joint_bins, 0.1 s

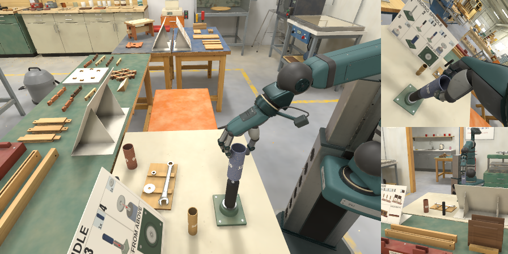R joints 61 -5 108 39 0, 301 -410 280, 0 0 -100, 48 -88 0, 35, tips 15 20 124, 22 71 126, 4 70 125. Torso joints 489. Base. Camera 762 -353 695, -74 -32 -59, -39 92 -1

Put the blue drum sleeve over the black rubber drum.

128 128 130 126 128 55 128 128 128 128 128 128 128 128 128 128 128 128 128
